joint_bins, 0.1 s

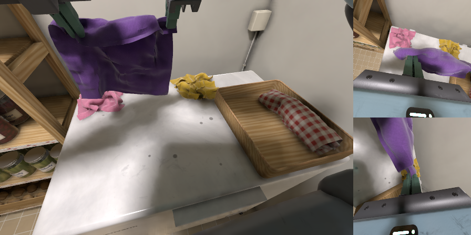R joints 145 27 -75 98 82 -101 -20, 552 -101 307, 57 1 -82, 82 -2 57, 2. L joints 155 25 -88 97 -91 92 -108, 549 81 305, 57 0 -82, -1 -100 0, 2. Torso joints 342. Base. Camera 212 -21 391, 65 -18 -74, -26 -96 0

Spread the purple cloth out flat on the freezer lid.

128 128 128 128 128 128 128 0 128 128 128 128 128 128 128 0 128 128 128 128
